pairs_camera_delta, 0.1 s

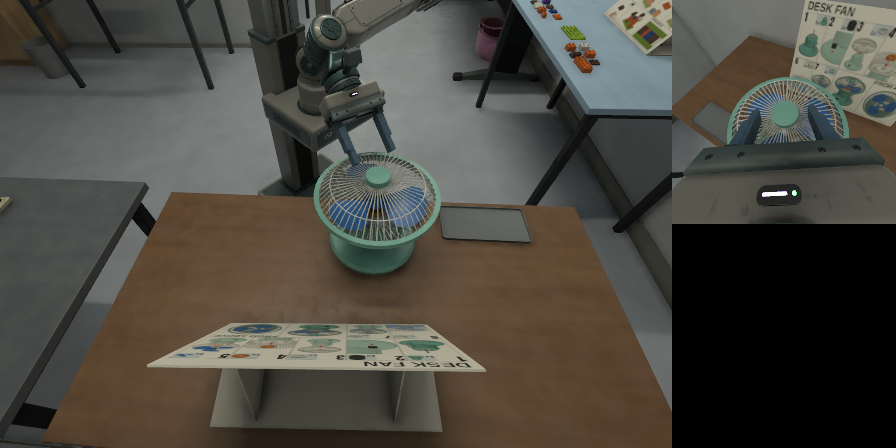R 69 -136 614, 40 92 4, -88 40 -27, 68. Base. Camera 1430, -3 -61 -79

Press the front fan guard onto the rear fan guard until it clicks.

position x=-19 y=-45 z=-4 rotation rx=+0.1 ry=+0.0 rz=+0.0 | base forward=+0 left=+0 turn_left=+0.0
